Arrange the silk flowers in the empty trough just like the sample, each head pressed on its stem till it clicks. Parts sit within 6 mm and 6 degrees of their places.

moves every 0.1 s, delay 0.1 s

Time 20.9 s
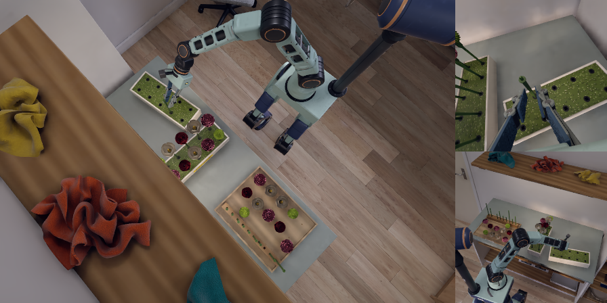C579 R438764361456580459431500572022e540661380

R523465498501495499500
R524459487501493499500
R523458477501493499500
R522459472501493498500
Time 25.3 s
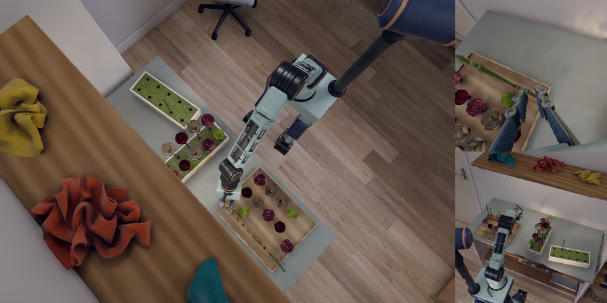C579 R502775240494587451401500512015e549668336

hold
hold
hold
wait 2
R500490500
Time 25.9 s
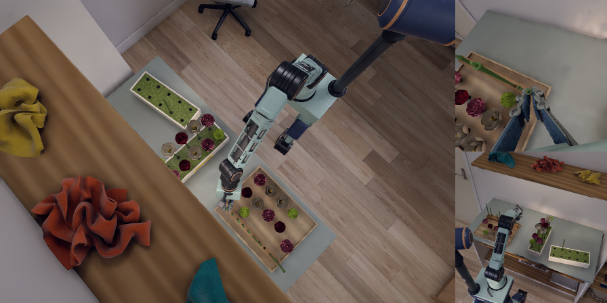C579 R502775240494587451401500512007e549668336

R500480500
R500473500
R499472501
R495474507500502500500
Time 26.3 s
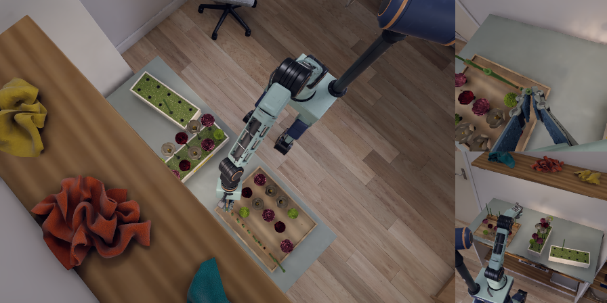C579 R502769240494587450401500512007e552666337

R491478516500503500500
R486474525500504500500
R482468532500505500500
R481465535500506500500
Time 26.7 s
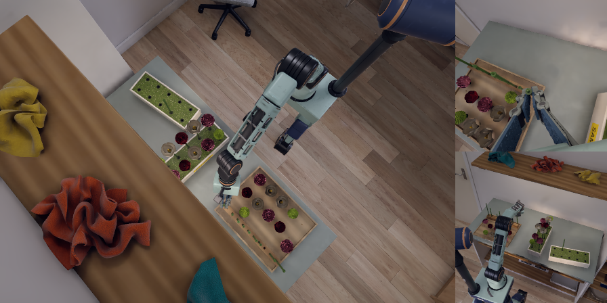C579 R499758244492587451401500515007e555661343

R482465535501505500500
R483464534501505500500
R482463534500505500500
R482463533500505500500
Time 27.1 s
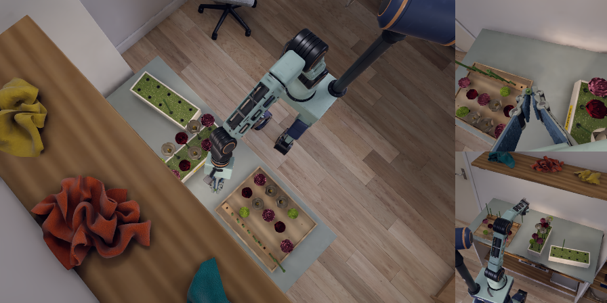C579 R491740262488587452403500524007e560655353

R483464533501505500500
R483464533501505500500
R482463534500505500500
R481464535500505500500
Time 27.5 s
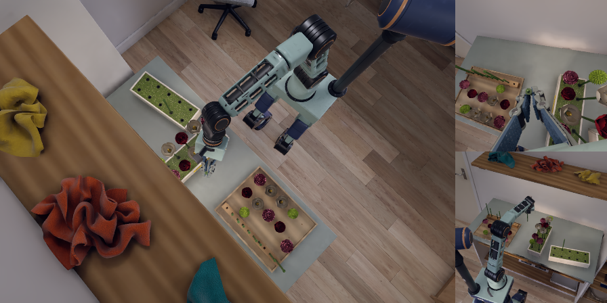C579 R483724276484587453405500532007e565652361

R481465536500506500500
R481467536500506500500
R479470537500506500500
R478473539501507500500
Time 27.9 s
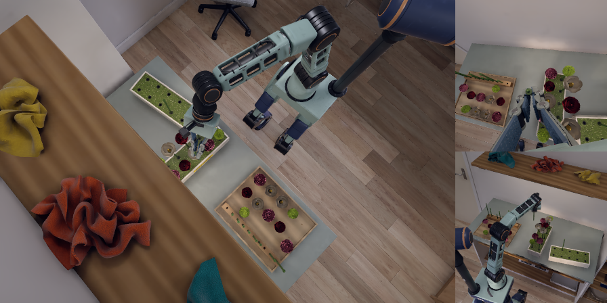C579 R475708292480586454408500540007e567650365

R477478540501508500500
R475486542500508500500
R473494545500508500500
R474506544500508500500
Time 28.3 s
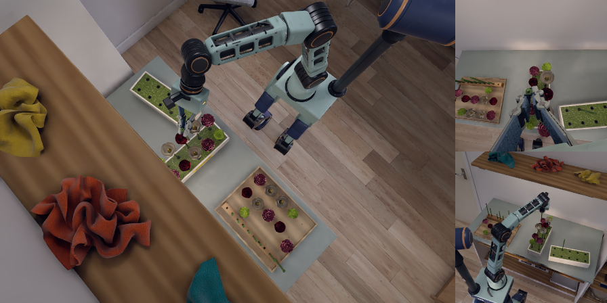C579 R467699308475587457413500549007e565650368

R476517543500509500500
R479528538500508500500
R482535534500507500500
R485541529501506500500
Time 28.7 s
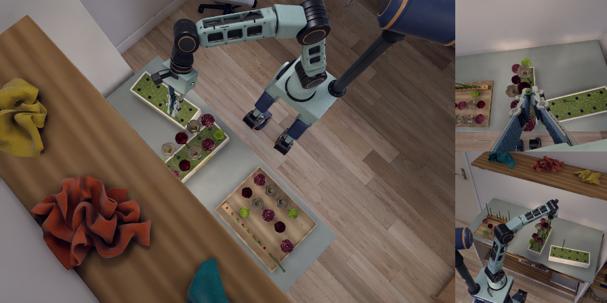C579 R455705329470587460420501560007e562651371

R488545526501506500500
R491548522501505500500
R493549519500505500500
R495550515500505500500
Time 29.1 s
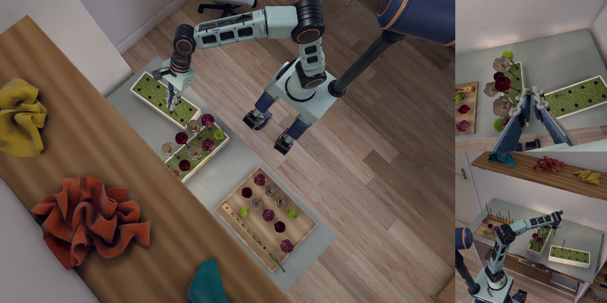C579 R450724340467587463425500567007e559652372

R497550512501504501500
R498548509501503501500
R499544506500503500500
R500534503
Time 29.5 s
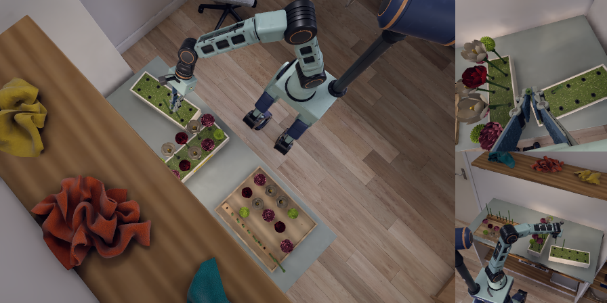C579 R448746346464587465430500571007e554654373

R500521501500501500500
R501510501
hold
R500499500
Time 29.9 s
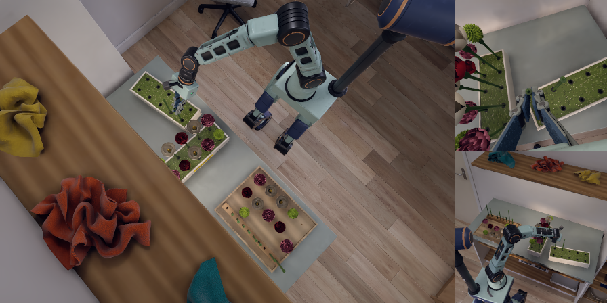C579 R448757347464587466431500572007e551655373

hold
hold
hold
R500504500e499501496
R500508500
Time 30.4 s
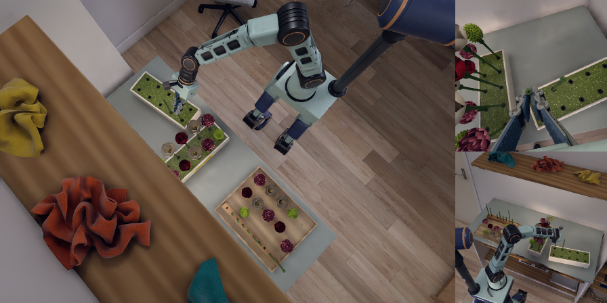C579 R448757347464587466431500572007e551655373

R500509500
R499507501
R500509500
R500510500
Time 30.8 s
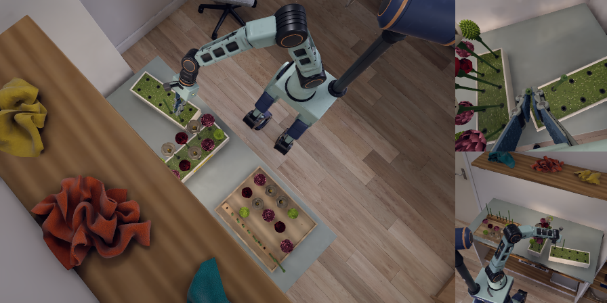C579 R448760347464587466431500572007e549656372

R500507500
hold
hold
hold
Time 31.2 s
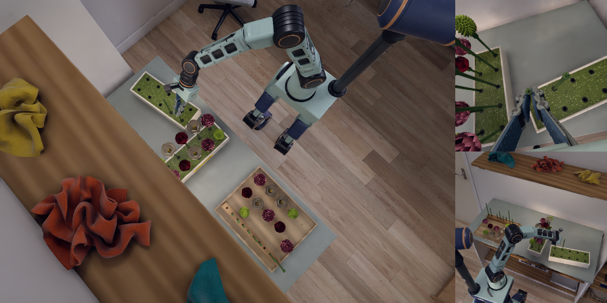C579 R448763347464587466431500572007e548657372

R500508500
R500516500
R500520500
R500518501
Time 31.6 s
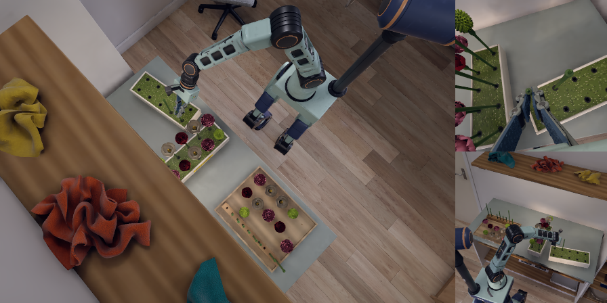C579 R448767347464587466431500572007e546658372

R501513500
R500508500500501500515
R500503500
R500501500500500500500
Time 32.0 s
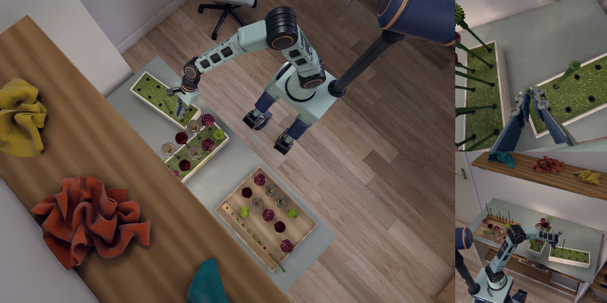C579 R448772347464587466432500573014e544659373

hold
hold
hold
hold
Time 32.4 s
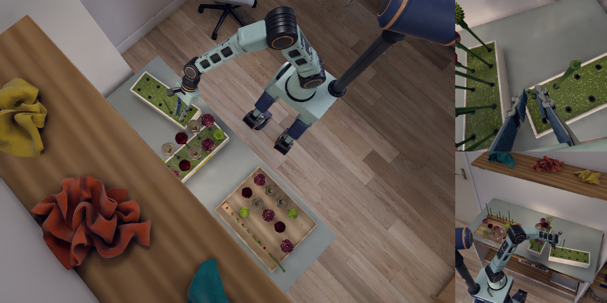C579 R448773347464587466431500573022e543659373

R505493505
R510487509
R512482511500498500500
R513481510500494500500
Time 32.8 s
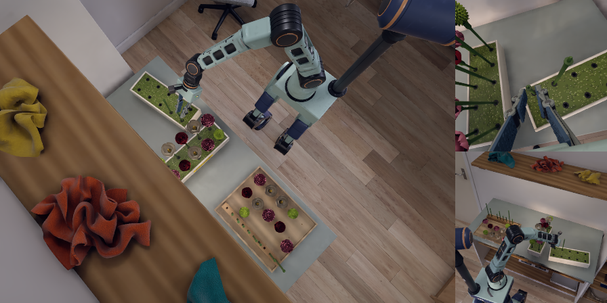C579 R451769350464587466431500573022e546658373

R516473509500489500500
R521466507500485500500
R525464504500483499500
R529465501500482499500
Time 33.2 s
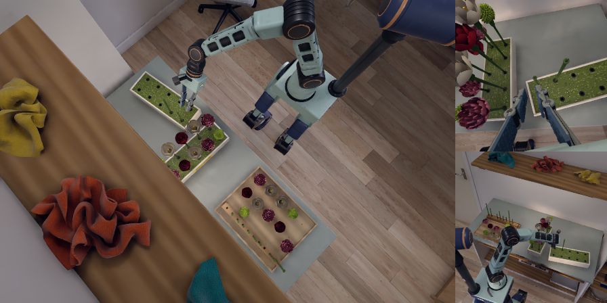C579 R459756353470587460419500559022e555653377

R532469496500482500500
R535472489500481500500
R536479479500481499500
R535485469500482499500
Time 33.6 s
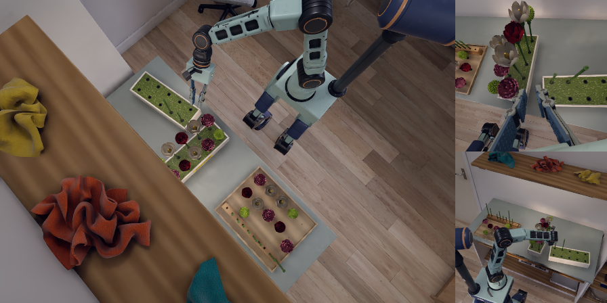C579 R471744351480587454408499539022e565649379

R532493460500485499500
R528499455500488500500
R523504452500492500500
R520506451500495499500
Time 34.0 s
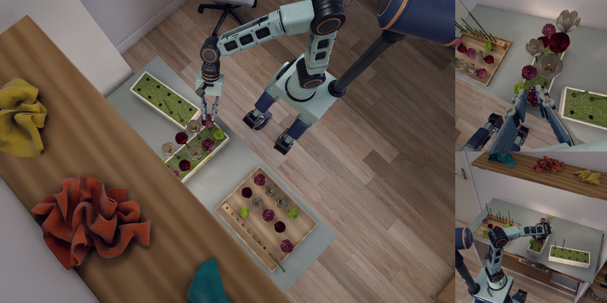C579 R486741332492587451401499515022e572648377

R518508450
R516510450499499500500
R515510450
R514510450
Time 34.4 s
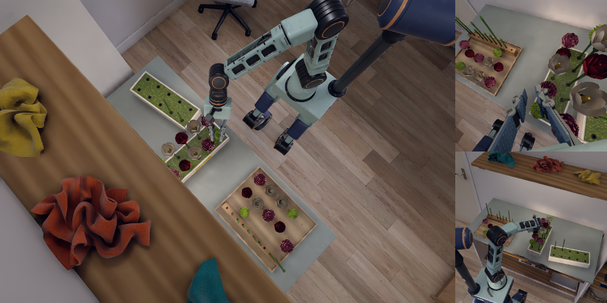C579 R493744310494587451401500512022e573648373

R514510449
R514510449
R514510449
R513510450
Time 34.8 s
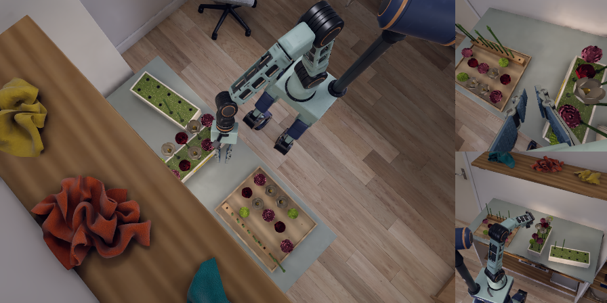C579 R499749288494587451401500512022e569649368

R514510450
R513509450
R514509450
R515510450
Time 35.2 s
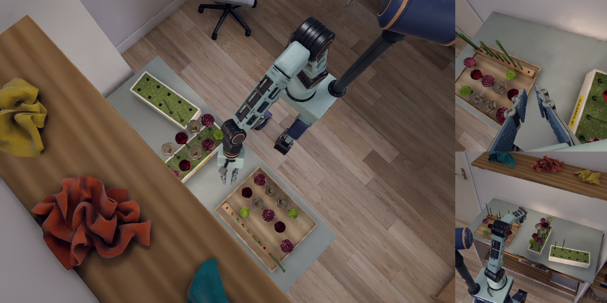C579 R504753269494587451401500512022e563652359

R515509451
R514509452
R514509454
R513508460
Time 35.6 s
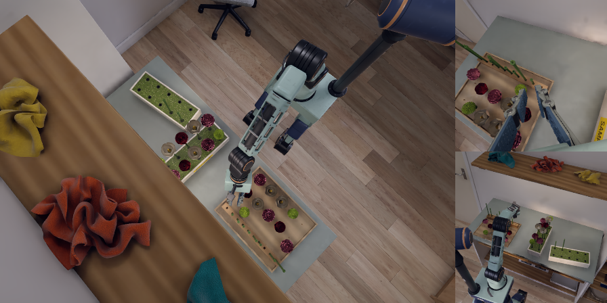C579 R511758244494587451401500512022e560658346

R510506470
R506505481
R503502491
R501500497
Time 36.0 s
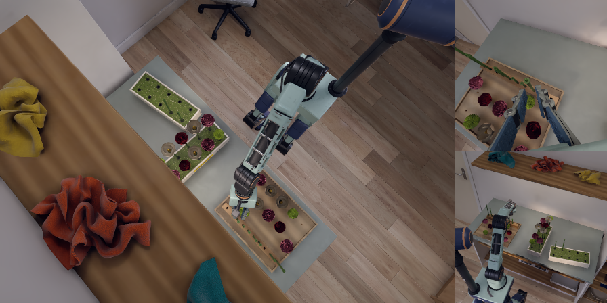C579 R515760233494587451401500512022e559663336

hold
hold
R499506497
R499513494
R499518491
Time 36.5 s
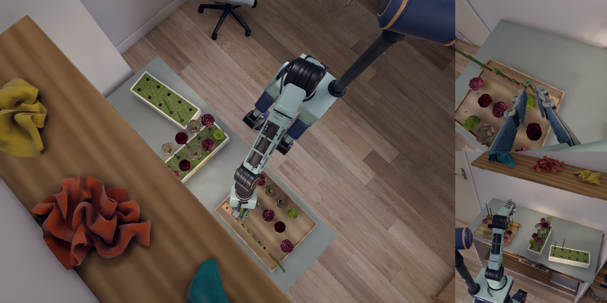C579 R515761232494587450401499512022e559664335

R499518490
R500515492
R500510494
R500505497
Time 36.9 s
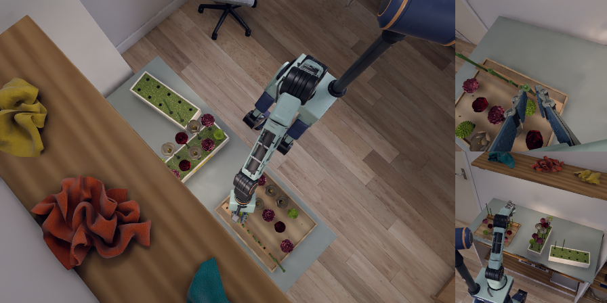C579 R514768228494587451401500512022e556668331

hold
hold
R501500500500500499478
hold
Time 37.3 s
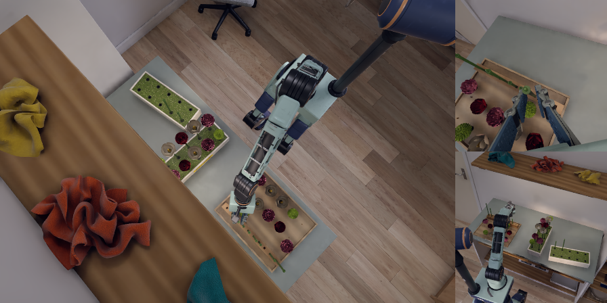C579 R514770227494587450401500512022e556669330

hold
hold
hold
hold
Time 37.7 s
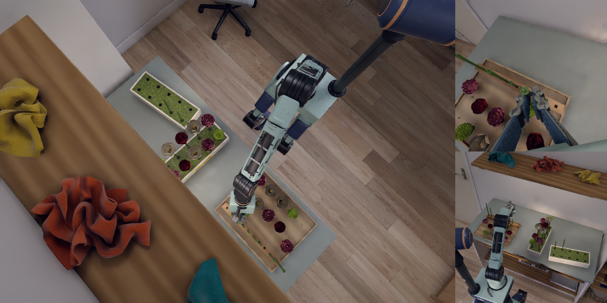C579 R514770227494587450401500512007e556669330

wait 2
R500490500
R500480500
R500472501
R498472500
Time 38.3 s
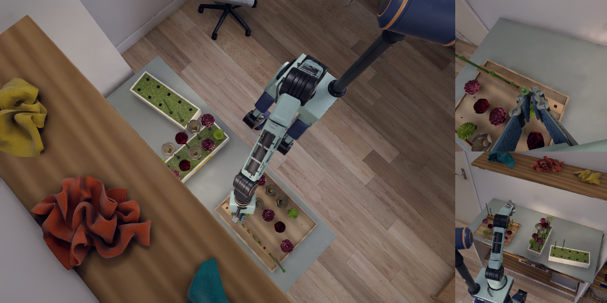C579 R514766227494587450401500512007e557667331

R490478496500501500500
R480485492500502500500
R465490491500506500500
R453489495500511500500
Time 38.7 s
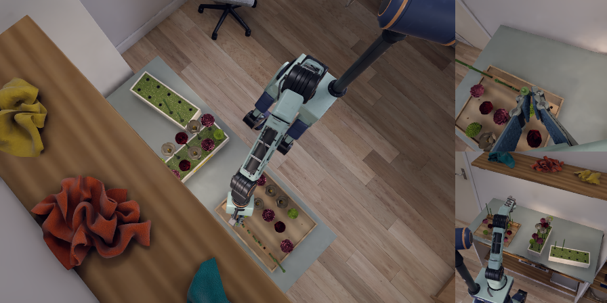C579 R510756226494587451401500513007e557667331

R449490501500513500500
R448491506500514501500
R448492512500514501500
R448492517500513500500
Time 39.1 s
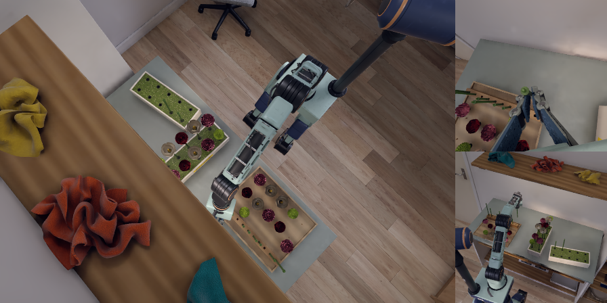C579 R491752225487587453404500528007e551674327

R451493520500513500500
R451494523500513500500
R454495526500512501500
R454495528500512501500
